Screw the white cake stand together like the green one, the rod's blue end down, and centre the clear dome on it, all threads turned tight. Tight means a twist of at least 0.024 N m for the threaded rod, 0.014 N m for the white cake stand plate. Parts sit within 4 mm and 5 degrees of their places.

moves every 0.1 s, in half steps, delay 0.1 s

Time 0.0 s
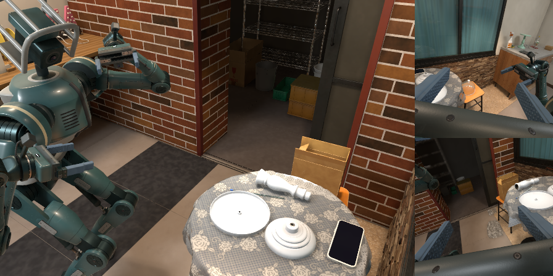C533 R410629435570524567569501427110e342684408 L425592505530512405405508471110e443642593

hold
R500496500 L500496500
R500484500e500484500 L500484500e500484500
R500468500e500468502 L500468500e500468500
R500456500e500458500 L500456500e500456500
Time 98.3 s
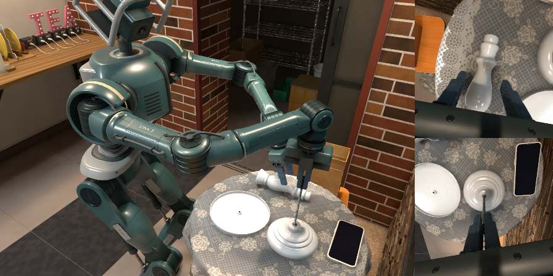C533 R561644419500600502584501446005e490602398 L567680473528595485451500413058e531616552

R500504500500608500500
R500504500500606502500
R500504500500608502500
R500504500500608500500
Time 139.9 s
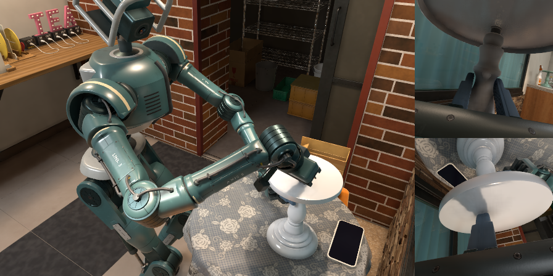C533 R559631410546578542433501574000e466620378 L563654418524464410403501474033e518639525

R476500526
R464502546
R477502560502500500500
R500500565
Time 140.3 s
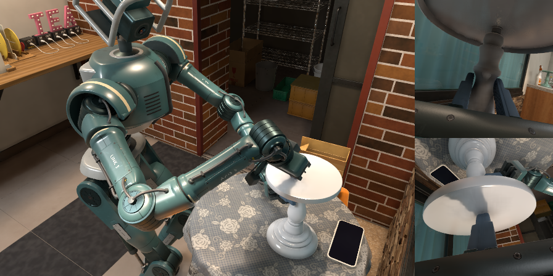C533 R554631419547578541433501574000e464622377 L563654418524464410403501474033e518639525

R525500561
R546500548
R560500525
R564500498
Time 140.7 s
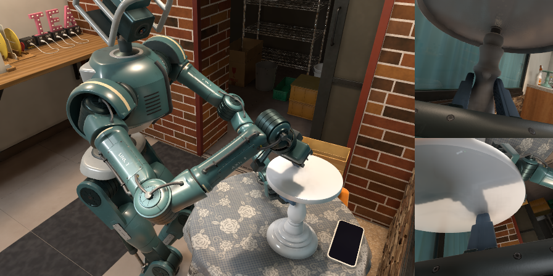C533 R563632429546578542433500574000e474621384 L563654418524464410403501474033e518639525

R559500473
R546500453
R525500438
R500502433
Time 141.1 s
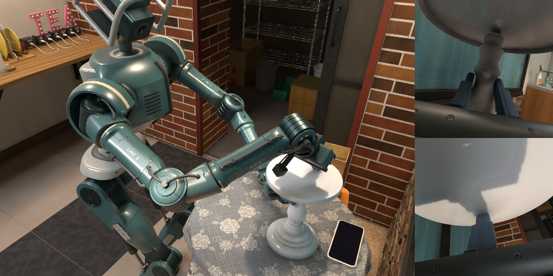C533 R572632420546578542432500574000e479618387 L563654418524464410403501474033e518639525

R475502439
R455502454
R440502477
R433502500
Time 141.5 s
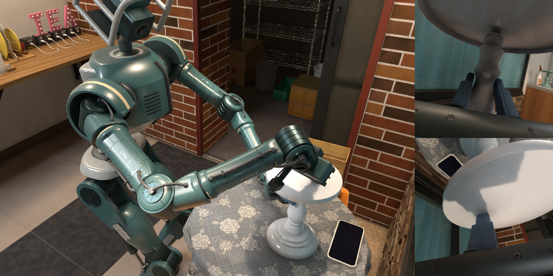C533 R564632410547578542433500574000e470620380 L563654418524464410403501474033e518639525

R439502527
R453502550
R475502562
R502502564
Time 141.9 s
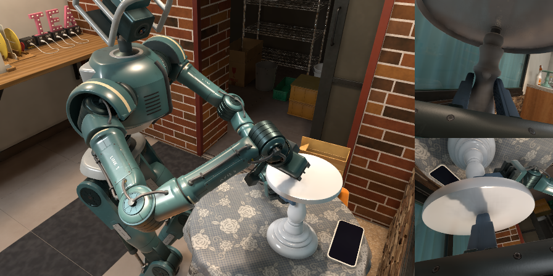C533 R554632419547578542433501574000e464623377 L563654418524464410403501474033e518639525

R527502559
R548500547
R562500523
R567500500
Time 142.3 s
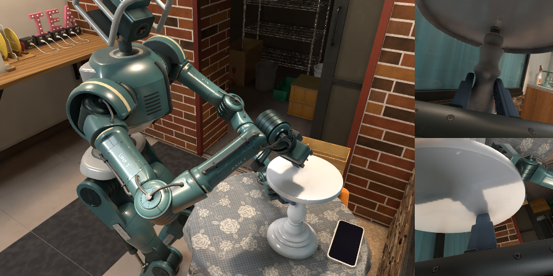C533 R563632429546578542433500574000e474622384 L563654418524464410403501474033e518639525

R561500473
R546500453
R523500438
R500500435
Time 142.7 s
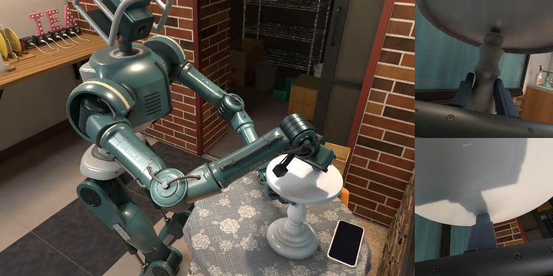C533 R572632420546578543432500574000e479619388 L563654418524464410403501474033e518639525

R475502439
R453502454
R438502475
R435502500
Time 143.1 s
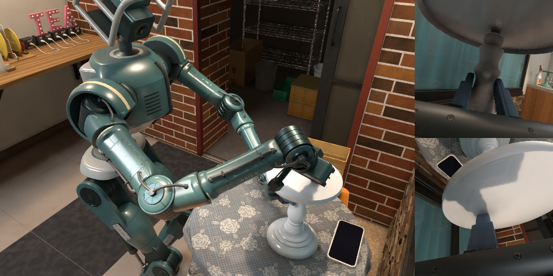C533 R563632410547578542433500574000e470621381 L563654418524464410403501474033e518639525

R441502527
R454502547
R475502562
R500502567
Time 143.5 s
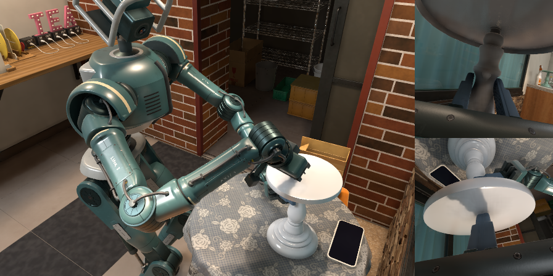C533 R554632419547578542433501574000e464624378 L563654418524464410403501474033e518639525

R527502561
R547502546
R562500523
R564500498
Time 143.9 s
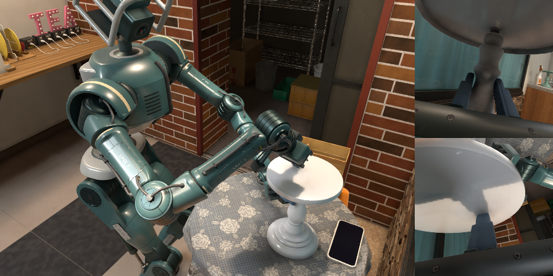C533 R563632429546578542433500574000e474623385 L563654418524464410403501474033e518639525

R561500475
R547500452
R525500438
R500500433
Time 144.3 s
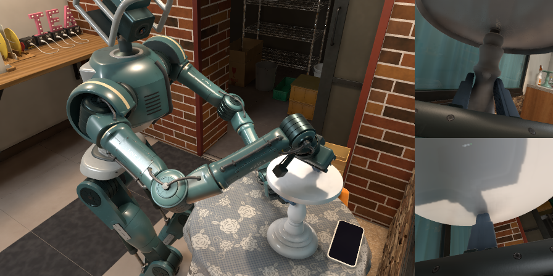C533 R572632420546578542432500574000e479620388 L563654418524464410403501474033e518639525

R473500439
R453500454
R440502477
R441502495
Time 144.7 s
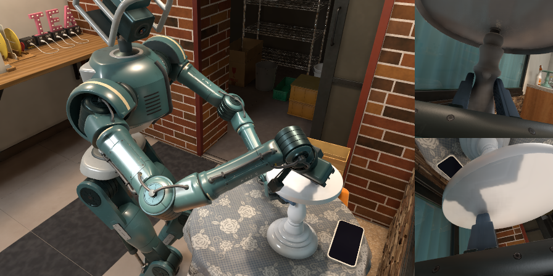C533 R563632410547578542433500574000e470622381 L563654418524464410403501474033e518639525

R466502501
R490500501
hold
hold
